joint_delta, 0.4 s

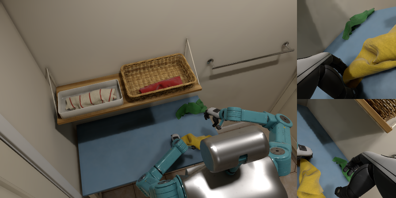R joints 61 46 -54 135 46 -95 57, 420 -152 263, 0 -1 -100, 97 25 0, 44, tips 15 17 124, 21 76 125, 4 76 125. L joints 31 15 -61 96 -2 -75 59, 448 35 15, 0 0 -100, -100 7 0, 44, tips 15 -18 124, 21 -76 125, 4 -76 125. Torso joints 352. Base. Camera -164 346 1386, 60 -14 -79, -27 -96 -3

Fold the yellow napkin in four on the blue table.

R500500500499500500500501t500500500i500500500m500500500 L499499499493498506501476t502480496i499513498m500507498 B500500500
